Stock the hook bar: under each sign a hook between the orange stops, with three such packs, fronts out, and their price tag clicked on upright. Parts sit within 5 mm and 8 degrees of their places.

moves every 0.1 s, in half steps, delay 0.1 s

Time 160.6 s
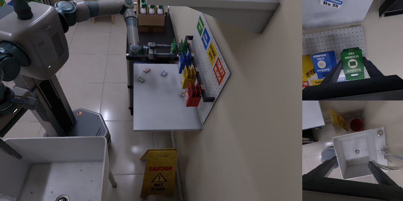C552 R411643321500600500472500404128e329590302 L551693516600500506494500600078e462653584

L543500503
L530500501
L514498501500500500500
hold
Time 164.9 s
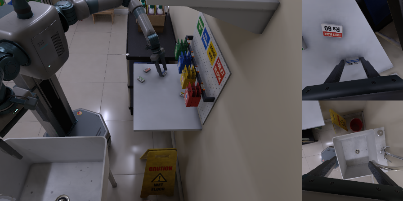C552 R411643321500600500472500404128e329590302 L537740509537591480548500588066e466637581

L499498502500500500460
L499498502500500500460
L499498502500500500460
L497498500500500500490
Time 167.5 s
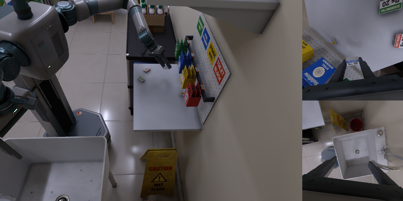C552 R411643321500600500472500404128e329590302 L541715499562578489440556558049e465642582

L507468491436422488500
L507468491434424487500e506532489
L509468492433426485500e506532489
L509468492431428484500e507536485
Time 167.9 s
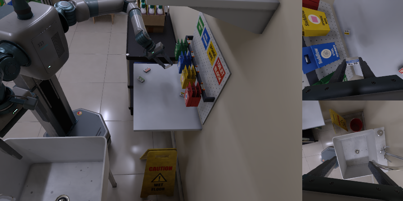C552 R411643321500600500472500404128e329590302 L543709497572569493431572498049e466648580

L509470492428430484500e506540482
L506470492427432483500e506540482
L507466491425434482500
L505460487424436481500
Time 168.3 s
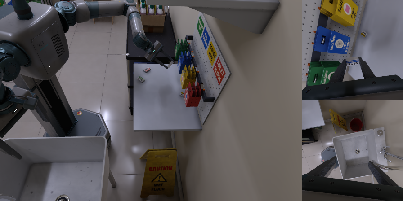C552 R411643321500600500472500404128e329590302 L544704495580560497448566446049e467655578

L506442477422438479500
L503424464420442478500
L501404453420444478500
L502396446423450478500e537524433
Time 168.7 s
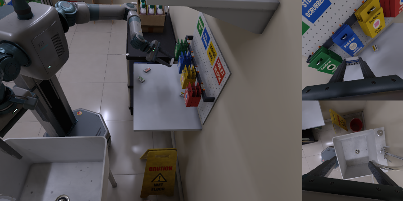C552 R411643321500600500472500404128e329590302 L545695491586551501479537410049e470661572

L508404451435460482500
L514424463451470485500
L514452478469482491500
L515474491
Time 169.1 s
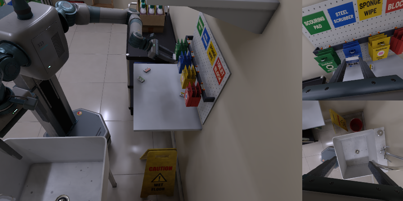C552 R411643321500600500472500404128e329590302 L547680483590544505503505400049e475663563

hold
hold
hold
hold
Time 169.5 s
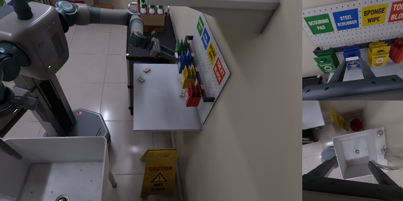C552 R411643321500600500472500404128e329590302 L549678482590542505505500400049e475663562

L508498503
L515496504498498499500
L520496503
L518496504
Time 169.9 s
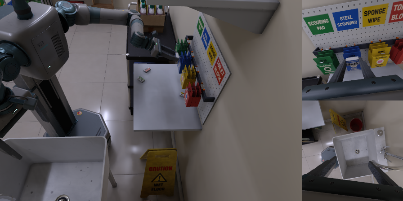C552 R411643321500600500472500404128e329590302 L550678482590542505506500400049e475663562

L516498502
L512498501
L509498502
hold
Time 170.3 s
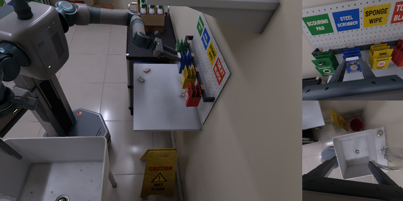C552 R411643321500600500472500404128e329590302 L553678483591542506506499400049e475663561

hold
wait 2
L506496502
L516496502
L520496503
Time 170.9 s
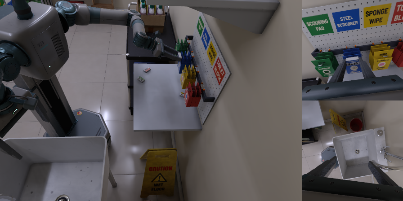C552 R411643321500600500472500404128e329590302 L554678483591542506506499400049e476663561

L525498504
L528498504
hold
hold
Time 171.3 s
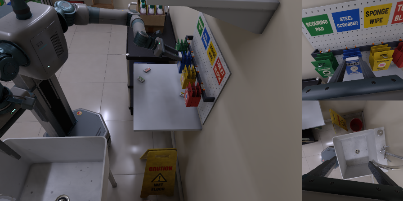C552 R410643321500600500472500404128e329590302 L554678483590543506506500400049e476663561

L525500504
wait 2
L520500503
L515500504
L510500503
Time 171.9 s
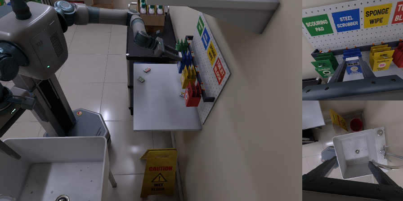C552 R410643321500600500472500404128e330589302 L554678483590543506507500400049e476663560

L506500502
L502500501e500494503
L499500502
L496498502
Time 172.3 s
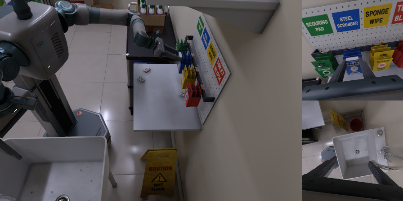C552 R411643321500600500472500404128e330590302 L554678483590542506507500400049e476663560

L494498501
hold
hold
hold
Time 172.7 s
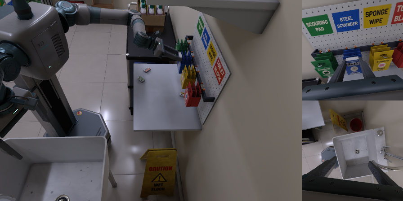C552 R411643321500600500472500404128e329590302 L554678482591542506506500400049e476662561

L495498503500500500515
hold
hold
hold
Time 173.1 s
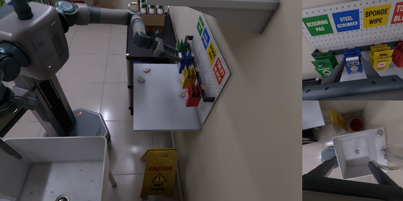C552 R411643321500600500472500404128e329590302 L554678483591542506506500400064e476662561

hold
L493500502
L483502502498500503500
L458518505493496512500
L433538511483492525500
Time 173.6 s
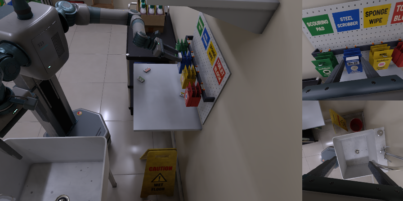C552 R411643321500600500472500404128e329590302 L552678483590543505506499400064e475663562

L406572516472484542500
L387600521464476558500e483530515
L375618524460468570500e481536511
L369624524459460578500e481536511
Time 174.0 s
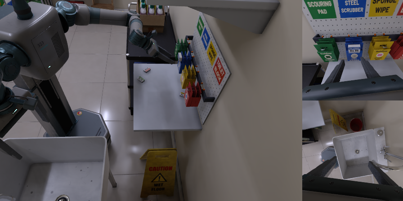C552 R411643321500600500472500404128e329590302 L538690485577563505517487402064e473667564

L364622521461454582500e484526510
L361618518466450582500e488506516
L357614517471448582500e487500520
L358608516478448580500e482512519
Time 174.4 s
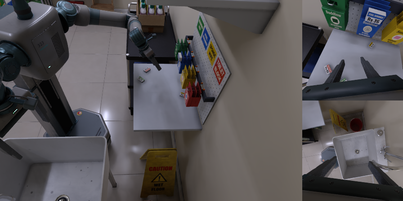C552 R411643321500600500472500404128e329590302 L517710488542591503548481414064e470670566

L375596514486454570500
L400580511490464555500
L437556506494476536500
L466536504
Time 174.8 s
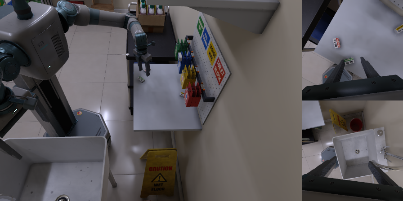C552 R411643321500600500472500404128e329590302 L498725490506600501571496430064e467674568

hold
hold
hold
hold
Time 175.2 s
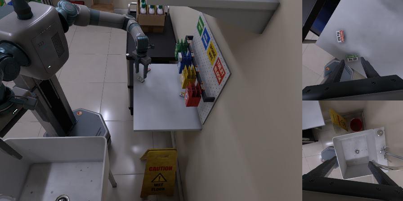C552 R411643321500600500472500404128e329590302 L495729490500600500574500433064e466676569

L497512500
L497528500
L496548502
L498558503500502500500
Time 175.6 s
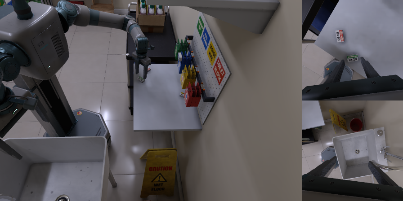C552 R411643321500600500472500404128e329590302 L495731490500600500574500433064e466676568

L499556502
L499548502
L499528502500500500500
hold
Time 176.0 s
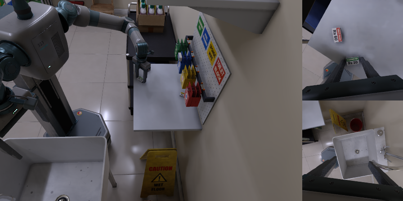C552 R411643321500600500472500404128e329590302 L495740490500600500573500432064e464680568

hold
L499500502500500500460
L499500502500500500460
L499498502500500500460
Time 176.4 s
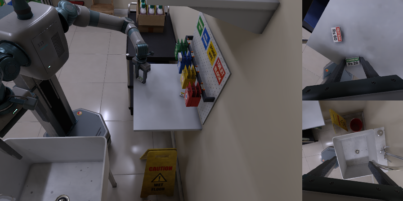C552 R411643321500600500472500404128e329590302 L495741490500600500573500432049e463681568

L499498502500500500490
L499498502500500500490
L499498502500500500490
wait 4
L502494501500500497500
L506484505499502494500
L524464514500510480500
L546442526503518464500
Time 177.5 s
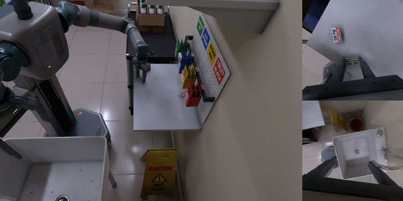C552 R411643321500600500472500404128e329590302 L495740490501600500573499432049e463680569

L574424538509528443500
L594410548514534427500
L608400554520538416500
L608394557525540410500
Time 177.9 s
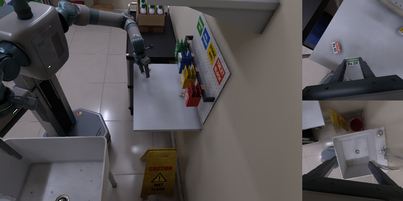C552 R411643321500600500472500404128e329590302 L508728496532595503559482421049e461673576

L603388553530538409500e470460555
L597382551536534409500e468470551
L596374550539530408500e467478542
L591368549543526409500e465486541
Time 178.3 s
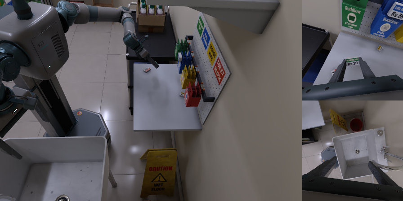C552 R411643321500600500472500404128e329590302 L525711505574567505529475408049e456668585

L590362550546520409500e469486537
L586360550545516413500
L578376543540510427500
L567400535530506442500
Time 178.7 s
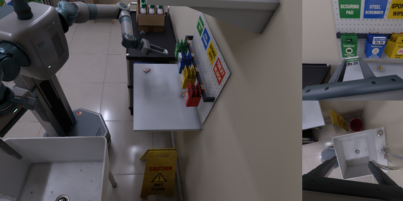C552 R411643321500600500472500404128e329590302 L540689513597522506509490401049e451665590

L548436523520502462500
L530466513
L513486505
hold
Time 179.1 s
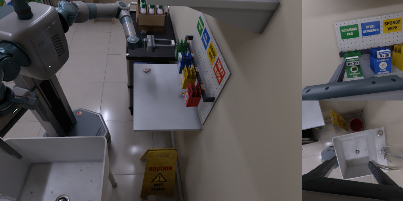C552 R411643321500600500472500404128e329590302 L548679516600501506506500400049e451665591

hold
hold
L506498502501500498500
L514498501
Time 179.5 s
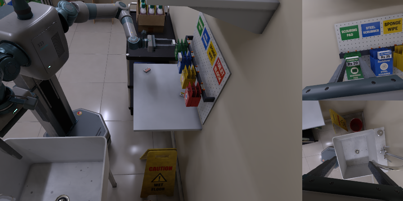C552 R411643321500600500472500404128e329590302 L548679516600500506506500400049e451665591

L519498502
L517498501
L513498503
L512498501
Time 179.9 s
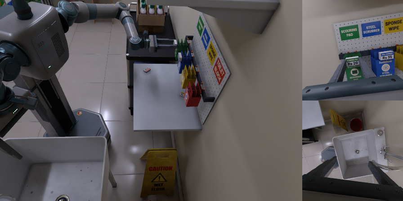C552 R411643321500600500472500404128e329590302 L551679516600500506506500400049e451666590

hold
hold
hold
L499498502
hold
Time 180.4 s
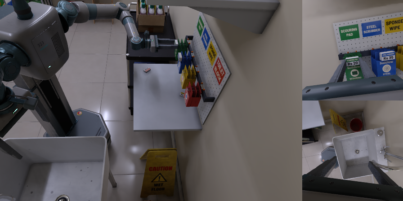C552 R411643321500600500472500404128e329590302 L552679517600500506506500400049e452666590

hold
L509496502
L518496504
L522496502
L526498503
L528498504
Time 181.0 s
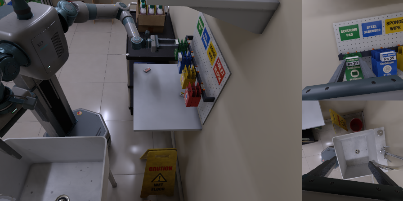C552 R411643321500600500472500404128e329590302 L553678517600500506506501400049e452666589

L528498504
hold
hold
hold
L520500503
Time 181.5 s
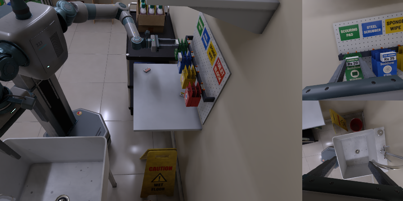C552 R410643321500600500472500404128e330590302 L553678517600500507507500400049e452666589

L515500504e503494500
L510500503e502492501
L506500502
L502498501
L497498500
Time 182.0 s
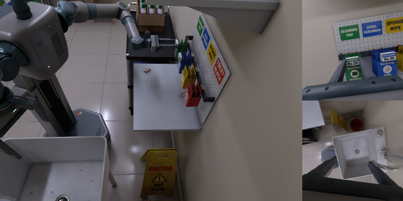C552 R411643321500600500472500404128e330589302 L553678517600499507507500400049e453665589

hold
L494498501
hold
hold
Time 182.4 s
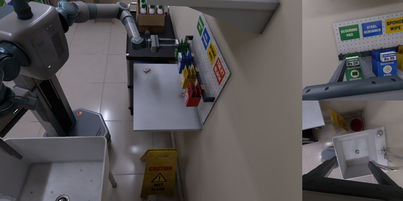C552 R411643321500600500472500404128e329590302 L553678517600499506506500400049e452665589

hold
hold
L494498501500500500515
hold
hold
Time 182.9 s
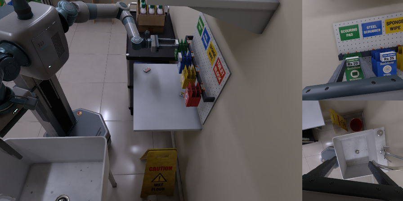C552 R411643321500600500472500404128e329590302 L553678517600500506506500400064e452665590

hold
L496500502
L490502500
L474512500504500511500
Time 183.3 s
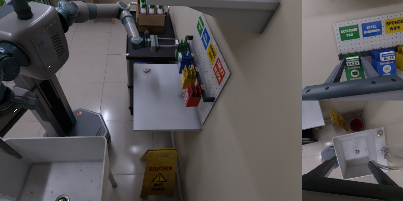C552 R411643321500600500472500404128e329590302 L552678517600500506506500400064e452665590

L454532500510502523500
L437558499519504543500
L424588499528506565500
L419606500535512581500e500456513
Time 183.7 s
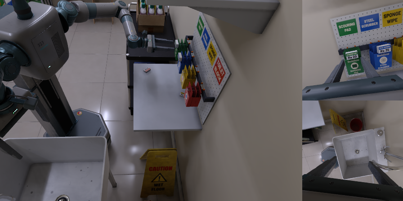C552 R411643321500600500472500404128e329590302 L544686516598518505504510401064e450662592

L416614500538516591500e508452509
L418610501537524595500e512448504
L418600501533528597500
L419588505530534597500
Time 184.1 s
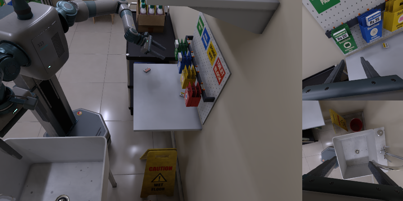C552 R411643321500600500472500404128e329590302 L533703516581558505487527405064e451657593

L418580504525538598500
L414576503519542596500
L407572498513544594500
L404568496506542586500
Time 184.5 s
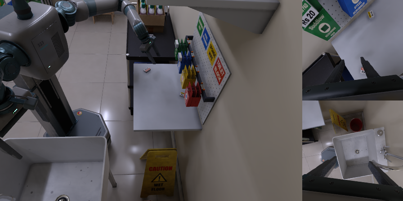C552 R411643321500600500472500404128e329590302 L520716517542591503453524415064e454651592

L410564495503536574500
L430552496499526553500
L454538497501516531500
L477520500
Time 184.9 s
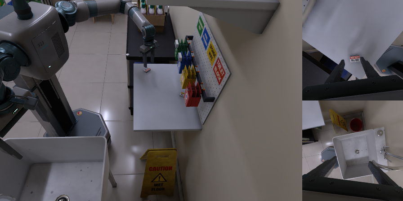C552 R411643321500600500472500404128e329590302 L507727517502600500432502427064e458653587

L490510500501502506500
hold
L497500500
hold
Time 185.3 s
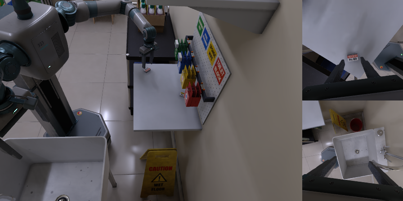C552 R411643321500600500472500404128e329590302 L506729516500600500431500428064e459654587

hold
L499512502
L499526502
L497548500498498499500
L497558500
